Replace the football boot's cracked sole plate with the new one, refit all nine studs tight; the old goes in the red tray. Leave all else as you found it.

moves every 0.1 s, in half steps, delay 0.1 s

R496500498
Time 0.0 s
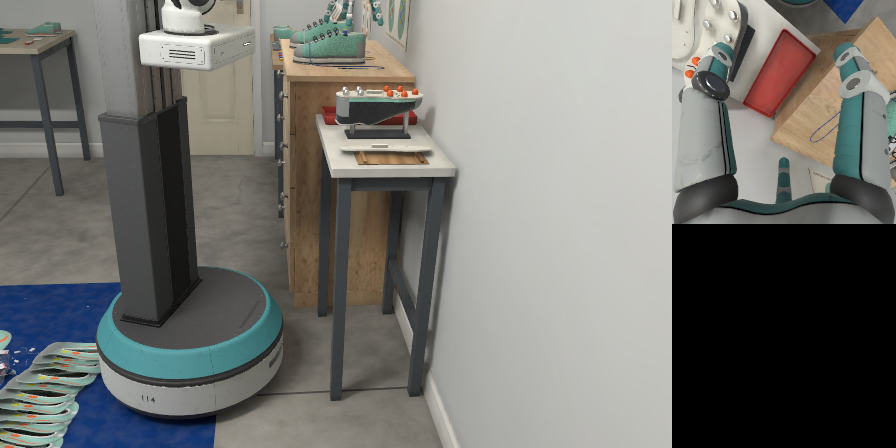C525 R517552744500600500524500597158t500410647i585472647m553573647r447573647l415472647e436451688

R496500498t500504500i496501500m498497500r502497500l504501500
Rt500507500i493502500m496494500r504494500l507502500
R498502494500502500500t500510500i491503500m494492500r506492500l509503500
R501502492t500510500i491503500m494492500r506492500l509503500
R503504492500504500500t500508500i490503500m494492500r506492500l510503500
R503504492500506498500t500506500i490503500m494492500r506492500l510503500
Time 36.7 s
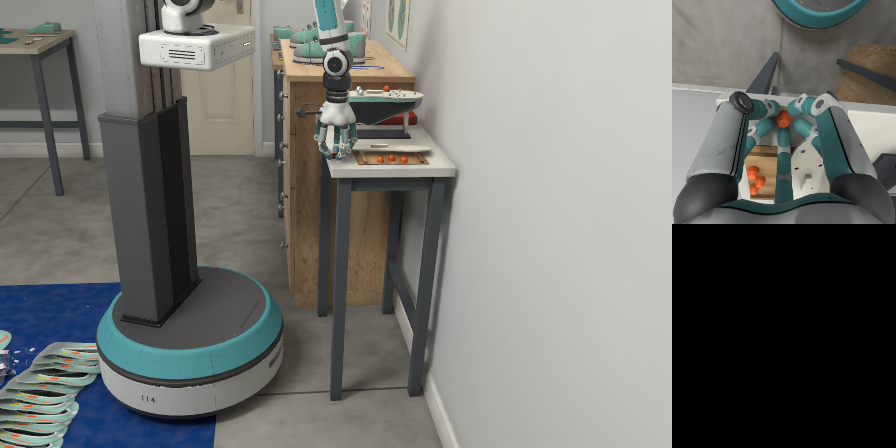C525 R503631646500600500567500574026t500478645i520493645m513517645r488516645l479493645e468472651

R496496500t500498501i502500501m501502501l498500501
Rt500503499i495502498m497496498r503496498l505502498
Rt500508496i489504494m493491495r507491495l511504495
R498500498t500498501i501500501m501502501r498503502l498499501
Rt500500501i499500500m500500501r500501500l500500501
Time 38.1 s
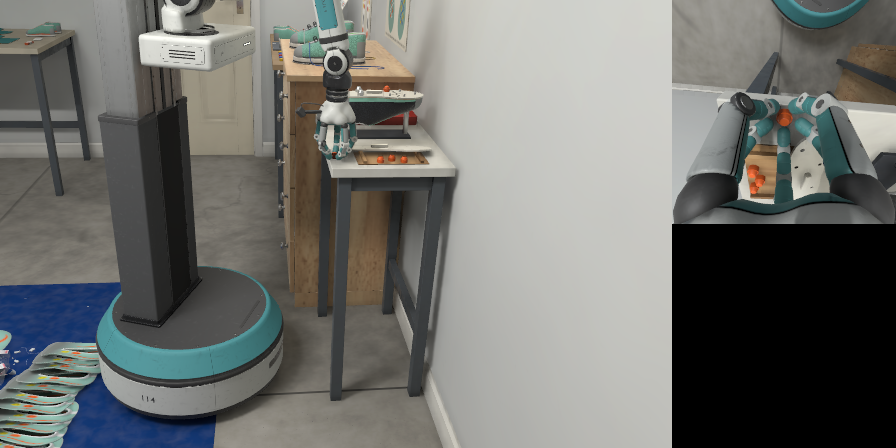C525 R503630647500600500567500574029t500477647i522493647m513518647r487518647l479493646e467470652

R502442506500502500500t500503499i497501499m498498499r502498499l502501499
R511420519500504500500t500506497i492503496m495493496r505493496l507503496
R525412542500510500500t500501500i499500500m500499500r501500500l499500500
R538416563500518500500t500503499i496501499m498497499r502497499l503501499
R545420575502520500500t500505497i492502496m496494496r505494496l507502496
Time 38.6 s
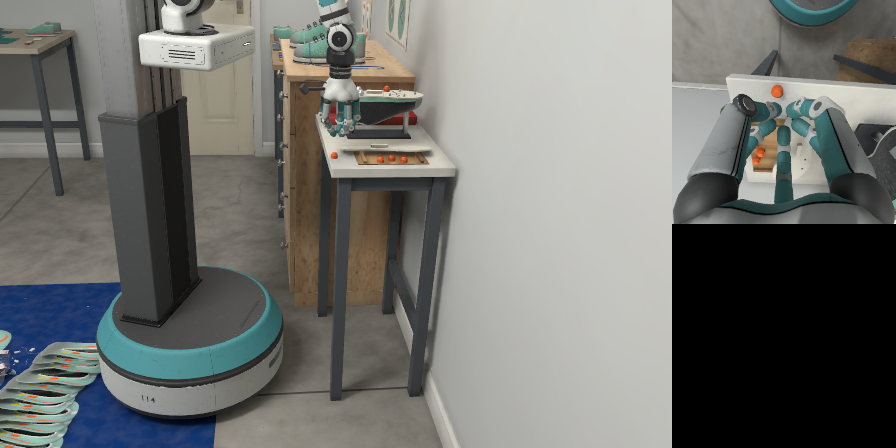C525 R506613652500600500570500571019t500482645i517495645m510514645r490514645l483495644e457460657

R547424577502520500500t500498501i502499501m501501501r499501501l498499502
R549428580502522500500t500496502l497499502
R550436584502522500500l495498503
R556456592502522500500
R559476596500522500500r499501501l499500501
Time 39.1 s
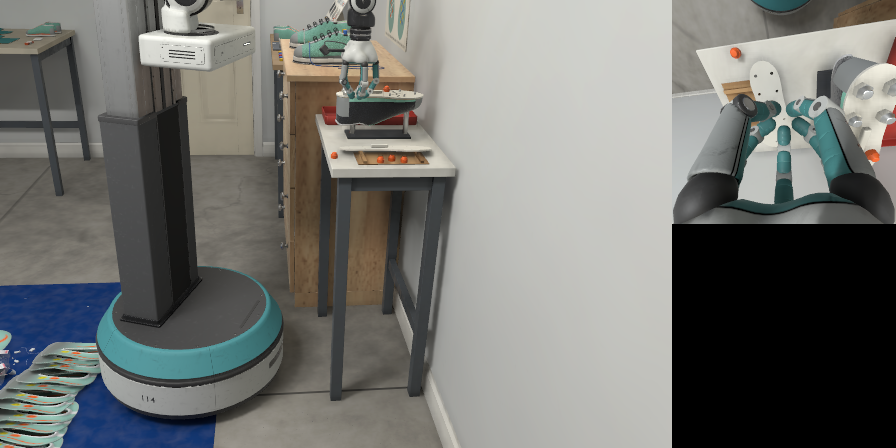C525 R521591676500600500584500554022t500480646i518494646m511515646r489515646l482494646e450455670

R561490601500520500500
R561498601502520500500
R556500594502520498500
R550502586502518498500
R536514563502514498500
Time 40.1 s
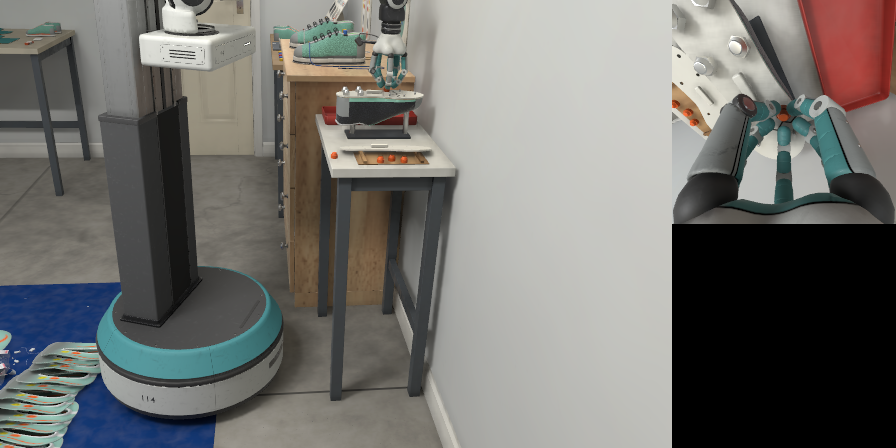C525 R543595712500600500595500531023t500480646i519494646m512515646r488516647l481494647e464469685

R498512498t500505500i496502500m497497501r503496500l505501500
Rr503496500
Rt500504500i496501500m497497500l504502500
Rt500503498i496501497m497496497r503496497l505502497
Rt500507495i490503493m494491493r506492493l510504493
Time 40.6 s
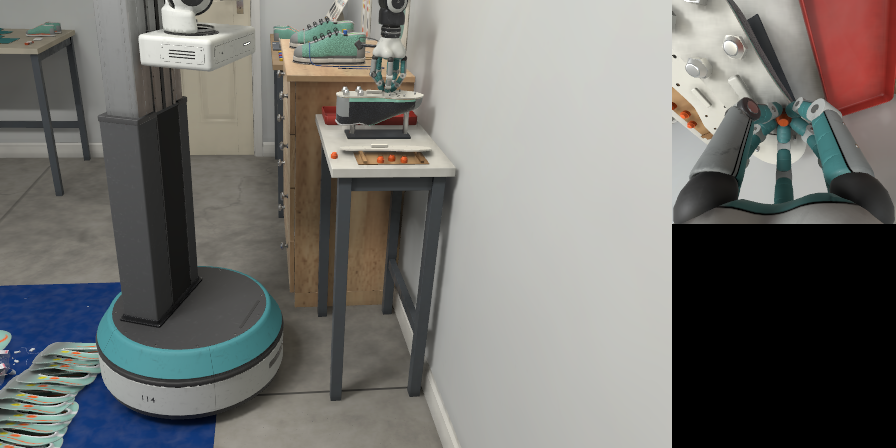C525 R543597711500600500595500531017t500483647i516495647m509513647r491513647l484494647e465470685

Rt500510494i487504492m492488491r508489491l514505491
Rt500509495
Rr507490493
Rl513504493
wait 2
R496500498
R496496498
R496492498
R496486498
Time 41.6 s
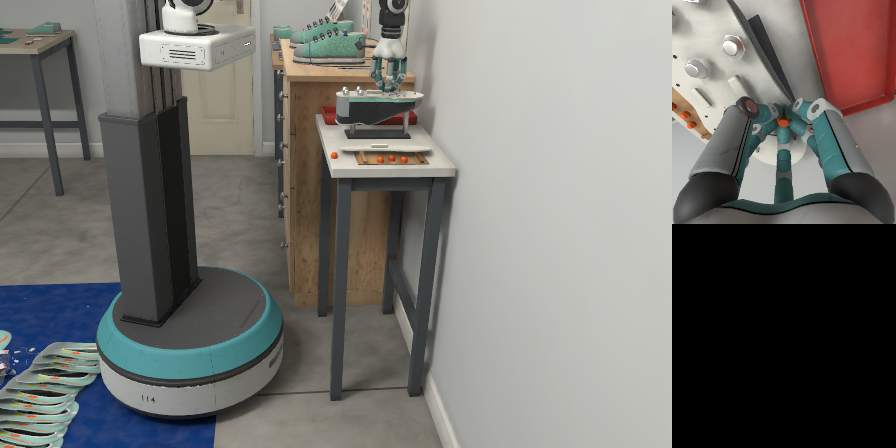C525 R543597711500600500595500531014t500484646i515496645m509512646r492511645l485494646e465470685

R496480498
R494480498
R496492498
hold
Ri488502493m493489493r506490494
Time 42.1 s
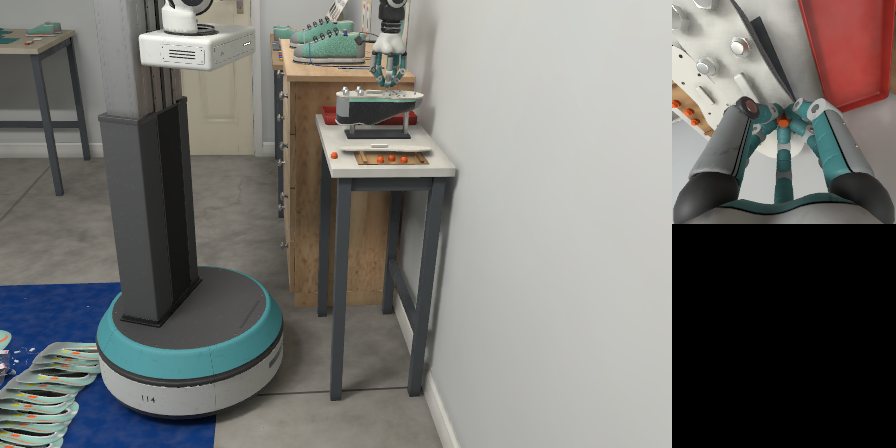C525 R543594711500600500595500531014t500484646i515496645m509512645r492511645l485494646e464468685

hold
R496498496
R494488494
R491478485
R481480461500504500500
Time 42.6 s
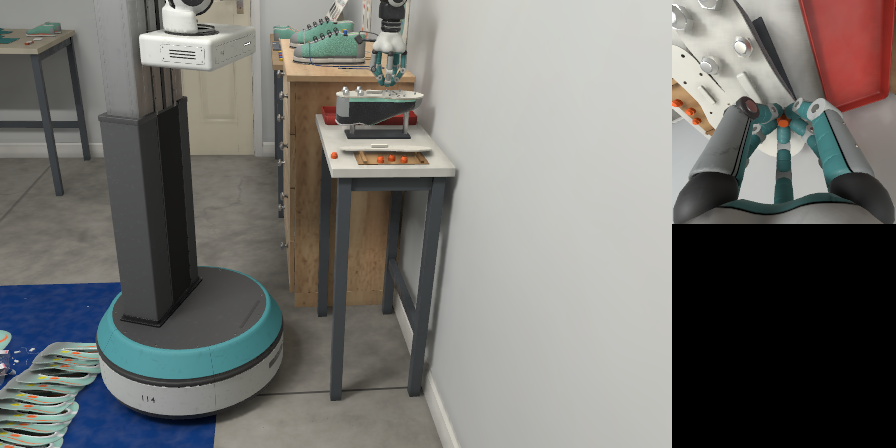C525 R542592711500600500595500531014t500484646i515495645m509512646r491511645l485494646e463468684

R467488434500506500500
R456494411500506500500
R449500394500508500500
R446506388500508500500
R446514388500508500500
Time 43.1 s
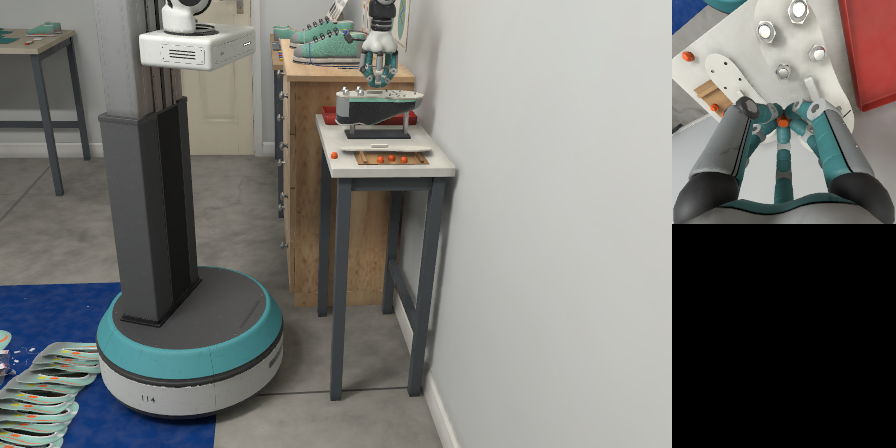C525 R532590689500600500597500525014t500484646i515495645m509512645r491511645l485494646e456460675

R449532392500510500500
R453550398500510500500
R455564405498508500500
R454572409498508500500
R454574409500508500500
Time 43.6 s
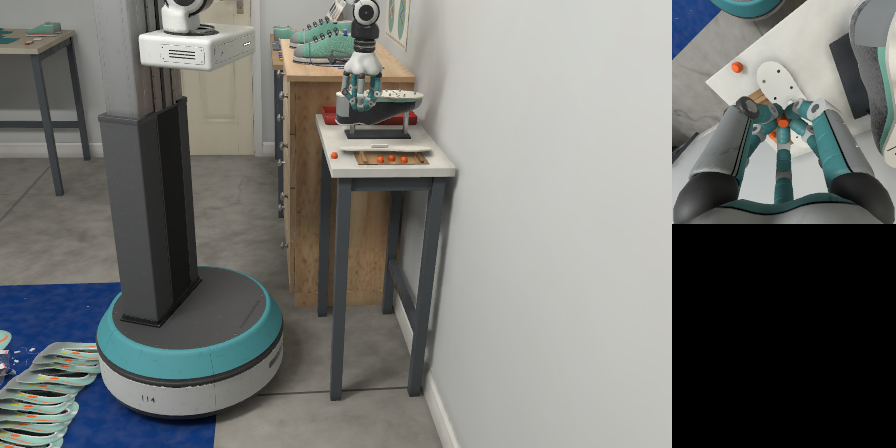C525 R520602661500600500598500517014t500484646i515495645m509512645r491511645l485494646e455458663

R456574411500508500500
R465576429498508500500
R473580450
R486572473498502500500t500509495i488501494m494489493r506491494l513505492
R495560492
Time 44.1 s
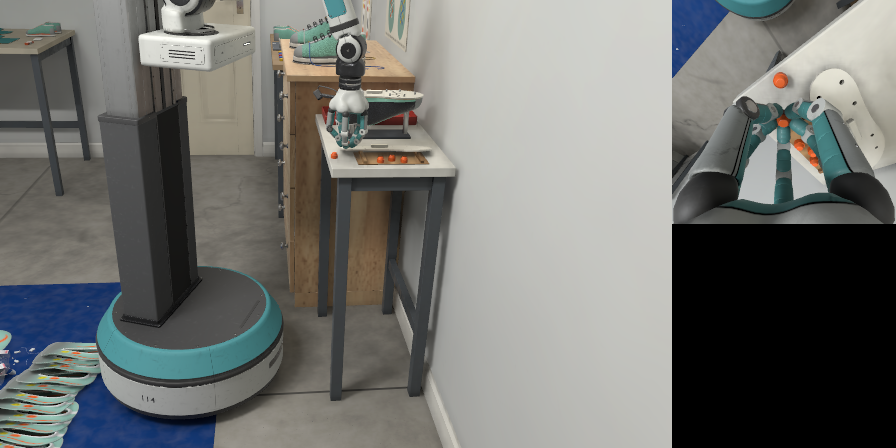C525 R511623642500600500599500511014t500484646i515495645m509512645r491511645l485494646e465468651

R498540500
R498524500t500507496i491502495m495492495r504493496l510504494
Rt500502499i497501499m498497499r501498499l503501499
R498504498t500499500i501500500m500501500r499500500l499500500
Rr499500500
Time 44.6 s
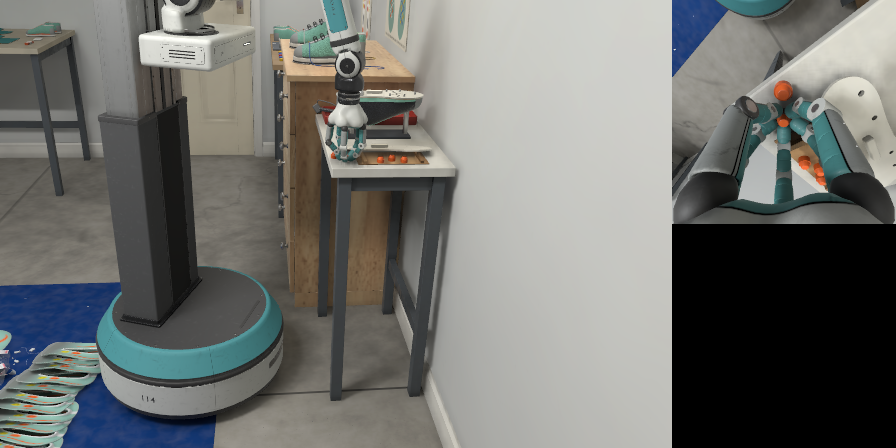C525 R511630642500600500599500511015t500483646i515495646m510512646r491512646l485494646e470474649

Rt500499500m500501500r499501500l499500500
Rt500499500i501499500m501501500
Rt500496500i503499500m502503500r498503500l497499500
Rt500496500i504498500m503504500r498503500l496499500
Rt500496500r497503500l495498500
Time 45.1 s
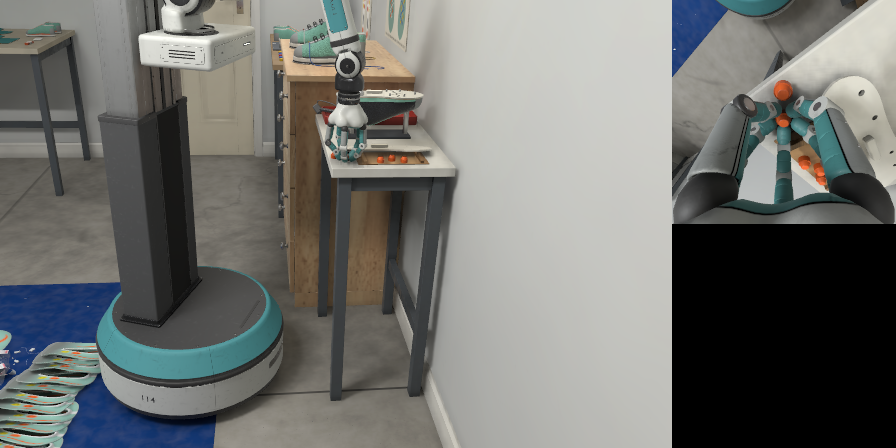C525 R511631642500600500599500511019t500481645i517494645m511514645r490513645l484494645e470474649

Rt500496501i504499501r498503500
Rm502502501l497499501
R496500498
R496498500m501502501r499501501l498500501
R496498500t500502499i496501498m497497498r503497498l504502498
Rt500507497i490503495m493492495r506492496l509504495
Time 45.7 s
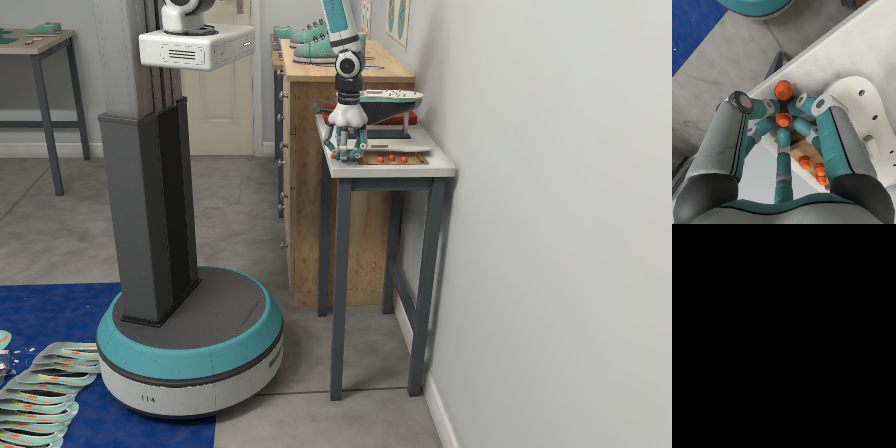C525 R511630642500600500599500511027t500477646i521493646m513517646r488517645l479492646e470474649

Rt500508496i488504494m492490494r507490494l512504494
R498500498t500497502i504499502m502503502r497503502l496499502
Ri509497505m506508505r494509505l491498505
Rt500494504i511496506m508510506r493510506l489497506
Rt500498501i505498502m504505502r497504502l495499502
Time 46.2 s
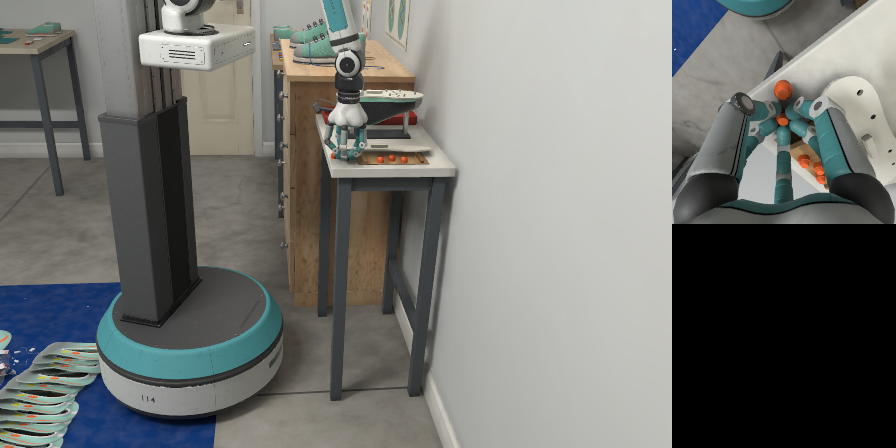C525 R511630642500600500599500511022t500479646i518494645m511515645r489515645l482494645e470474650

Ri501500500m501501500l499500500
Rl501500499
Ri499500500m499499500
Ri499500500
R498498498
R498488498
R496472500502502500500t500502500i498501500m499498500r501498500l501500500
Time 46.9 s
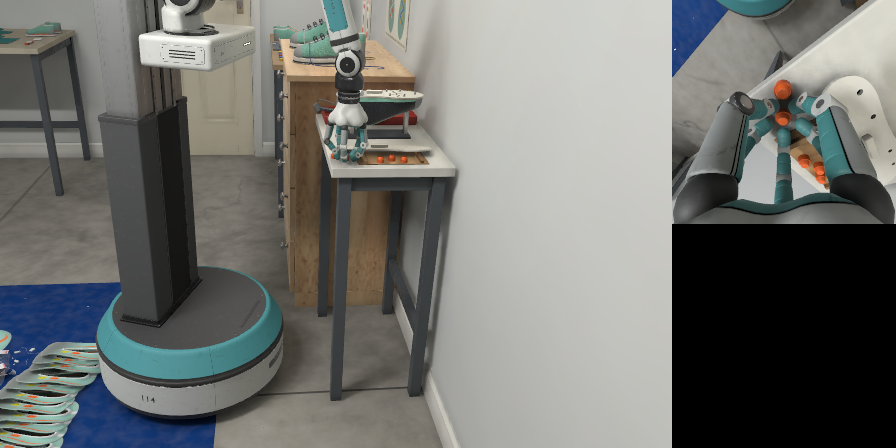C525 R511630642500600500599500511030t500477647i522493647m513518647r486518647l478493646e470474650

R498448506502512500500t500505500i495502500m497496500r503496500l504501500
R501430512500524500500
R504430528500548500500t500501500i498501499m498498499r502498499l501501500
R507440545500572500500t500505498i492503496m495493496r505493496l507503497
R508448551500584500500t500501500i499500500m500499500r501499500l502501500
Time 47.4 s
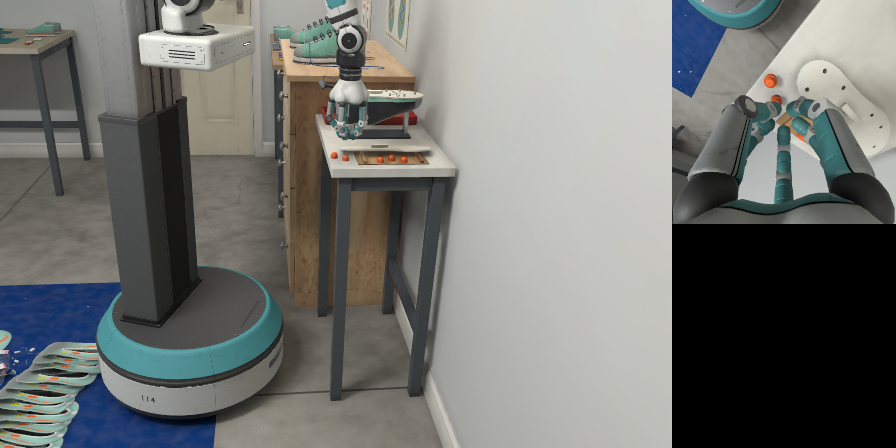C525 R512614647500600500599500483021t500481646i517495646m511515646r489515646l481494646e461464653

R508454553502588500500m501501501
R508456553502590500500i503499502
R508456553502590500500
R510454555500590500500
R510454555500590500500
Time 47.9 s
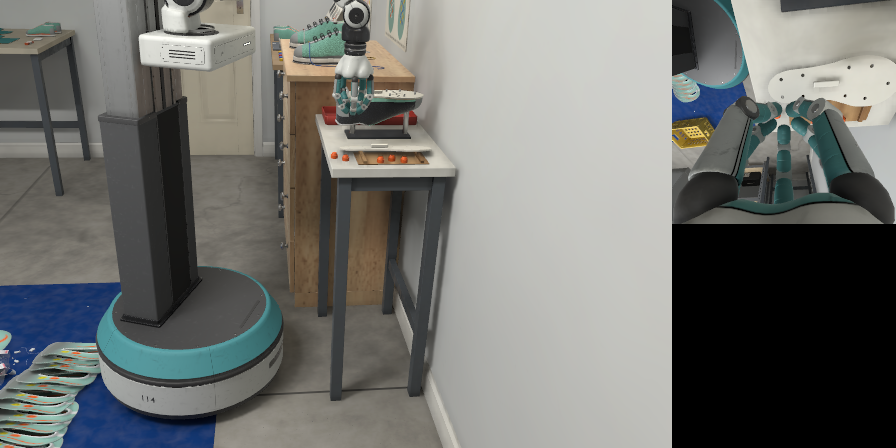C525 R515601662500600500553500416019t500483646i517495647m511514647r490514646l483495646e453456662

R510460555502590500500
R510466557502590500500
R510474559502588500500
R510482561500586500500
R510488563500586500500
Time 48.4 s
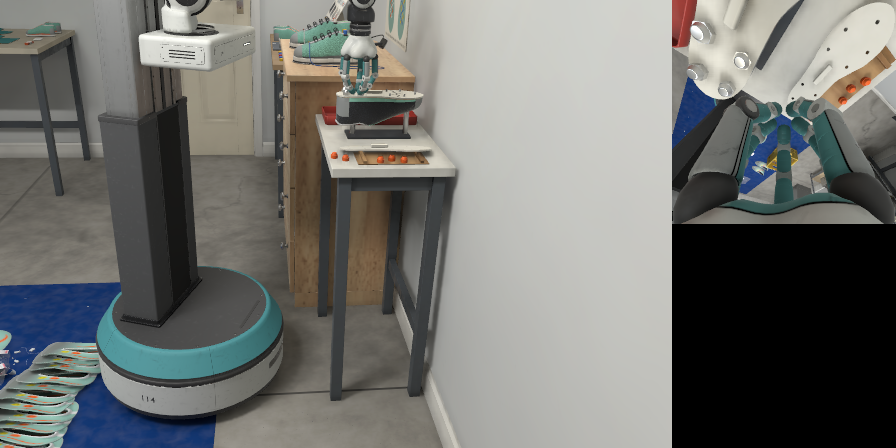C525 R518591679500600500473500404019t500483646i517495647m511514647r490514647l483495646e448453669

R511494565502588500500
R512502563502584498500
R508514551500568498500
R503522536500548500500
R501526518502524500500
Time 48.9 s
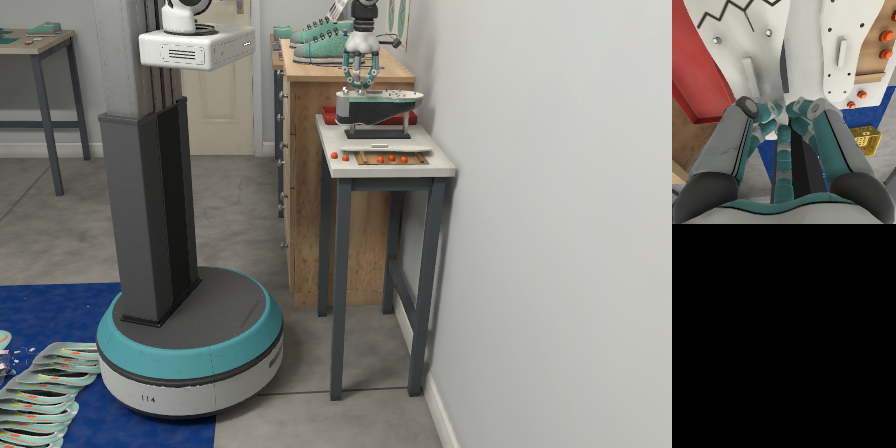C525 R522592695500600499416500446019t500482646i517495647m511514647r490514647l483495646e450455676

R498528504502508500500
R498522496
R498516496t500502500i497501500m498498500r501498500l502500500
Rt500502499i497501499m498498499r502498499l502500499
Rt500508496i488504493m492490493r507490493l512504494
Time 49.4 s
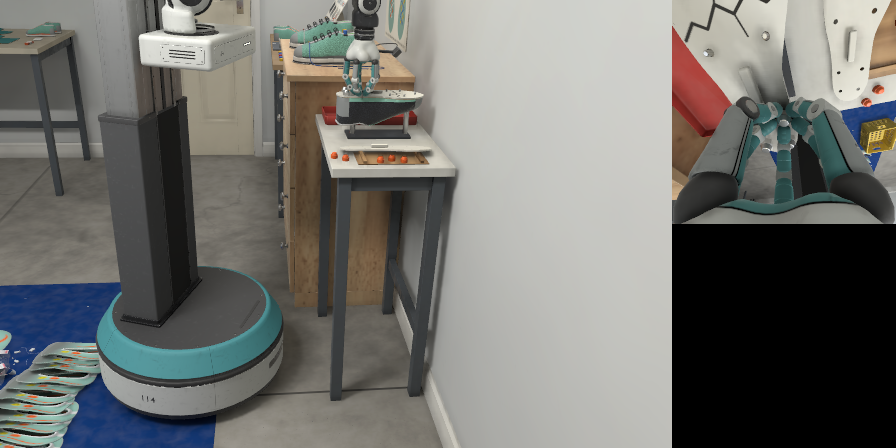C525 R522597696500600500412500452018t500483646i516495647m510514647r490514647l484495646e454458678

R496504500t500514491i479507486m487482486r513482486l520507487
Rt500518488i474508481m484478481r516478481l524508482
Rt500518488i473509479m483477480r517478480l525508481
Rt500519487i471511477m482475477r518476478l527509479
R498502498500488500500t500520487i470511476m481474476r519476477l527509479
R496502498500448500500t500518488i472512477
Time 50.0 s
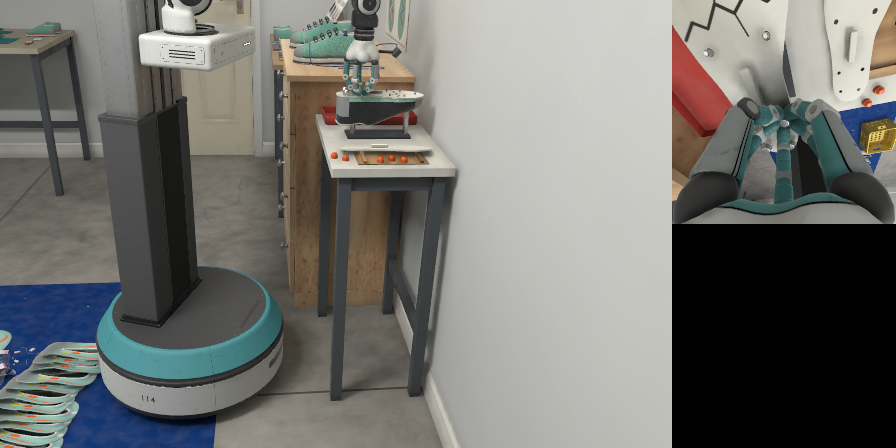C525 R522597697500600500412500452011t500488644i512495645m509512645r491510644l488496644e454458678

R496508498500412500500i473511477m482477478
R496508496500398498500t500518488r518477477l525509479
R496508496500398498500t500517488
R496508496500398500500
R496508496500396502500i473511478m483478478r518478478l525508480
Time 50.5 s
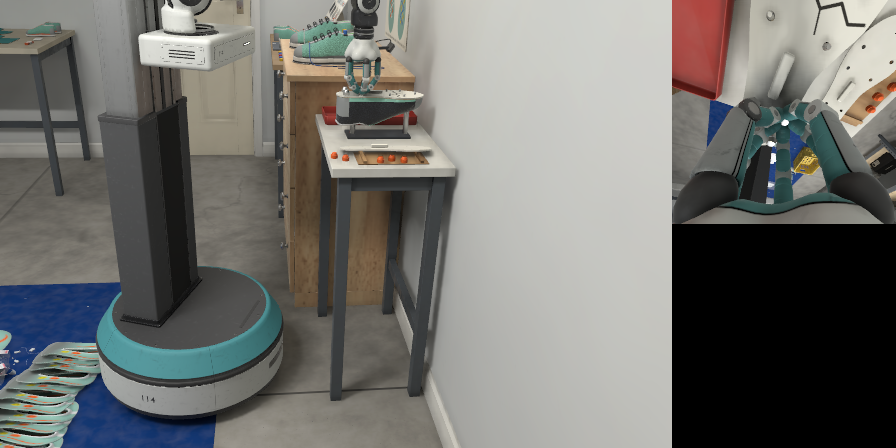C525 R522597697501600500467500406008t500489643i511494644m508510644r492509644l490496643e454458678

R496508496502396500500
R496506498502396500500
R498506498500396500500
R498506498500396500500
R498506496500396500500i474511478m483478479r517478479l524508480
